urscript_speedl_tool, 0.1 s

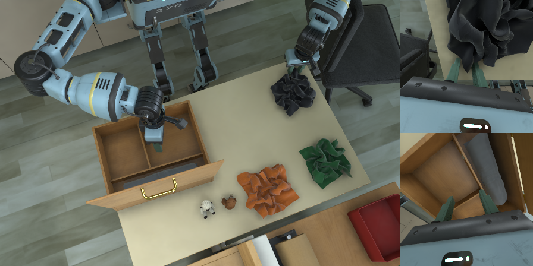R -116 1072 364, 5 99 -15, -3 -15 -99, 58. L 375 1202 689, 1 100 1, -99 1 -13, 28. Base. Camera 2017, 1 94 34, 100 -1 0

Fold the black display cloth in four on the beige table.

speedl(in_tool([0.000, 0.000, 0.000, 0.00, 0.00, 0.00]), a=5) # right
rq_move(121) # right
speedl(in_tool([0.000, 0.000, 0.000, 0.00, 0.00, 0.00]), a=5) # left
rq_move(215) # left
set_base([0.000, 0.000, 0.00])
